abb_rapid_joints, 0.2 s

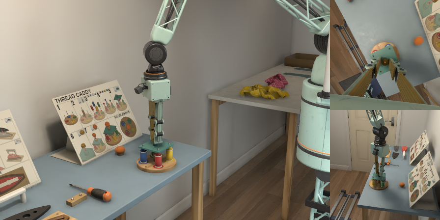R joints -45 49 108 0 22 167, 551 530 126, 0 0 -100, 85 -52 0, 34. Torso joints 306. Base. Camera -423 1753 713, 58 -76 -29, -80 -60 -1
MoveAbsJ [-45.5,49.4,108.3,0.1,22.2,166.8], vmax, fine, tool0;
g_MoveTo 34.1;
Set_torso [306.3];
Set_base [0.0,0.0,0.0];

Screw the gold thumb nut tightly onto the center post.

MoveAbsJ [-45.5,49.5,108.3,0.1,22.2,164.8], vmax, fine, tool0;
g_MoveTo 37.1;
Set_base [0.0,0.1,0.0];
